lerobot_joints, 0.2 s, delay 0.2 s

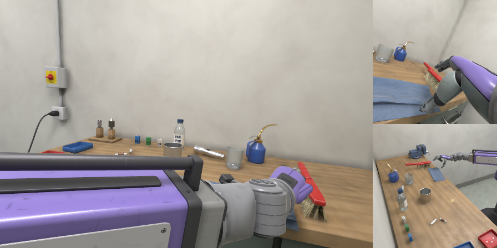R joints 52 84 20 77 -25 -65, 560 -470 77, 68 -16 -72, 55 -54 64, 93, tips 15 -9 122, 24 103 119, 6 104 123, -9 31 79, -18 32 71. Torso joints 583. Camera 70 -331 310, 96 22 -16, 23 -97 7
{"j1.pos": 52.0, "j2.pos": 83.6, "j3.pos": 19.6, "j4.pos": 77.2, "j5.pos": -25.0, "j6.pos": -64.7, "grip.pos": 100, "thumb_x.pos": 14.9, "thumb_y.pos": -9.0, "thumb_z.pos": 122.1, "index_x.pos": 23.9, "index_y.pos": 103.0, "index_z.pos": 119.3, "middle_x.pos": 6.4, "middle_y.pos": 104.3, "middle_z.pos": 122.9, "ring_x.pos": -8.5, "ring_y.pos": 31.5, "ring_z.pos": 78.5, "little_x.pos": -18.3, "little_y.pos": 32.2, "little_z.pos": 70.6, "t1.pos": 582.8}

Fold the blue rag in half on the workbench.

{"j1.pos": 43.8, "j2.pos": 87.6, "j3.pos": 15.4, "j4.pos": 14.6, "j5.pos": -18.4, "j6.pos": 2.9, "grip.pos": 99, "thumb_x.pos": 15.0, "thumb_y.pos": -9.7, "thumb_z.pos": 122.1, "index_x.pos": 23.8, "index_y.pos": 103.8, "index_z.pos": 119.0, "middle_x.pos": 6.4, "middle_y.pos": 105.0, "middle_z.pos": 122.8, "ring_x.pos": -8.6, "ring_y.pos": 30.6, "ring_z.pos": 77.6, "little_x.pos": -17.7, "little_y.pos": 32.0, "little_z.pos": 70.3, "t1.pos": 582.8}
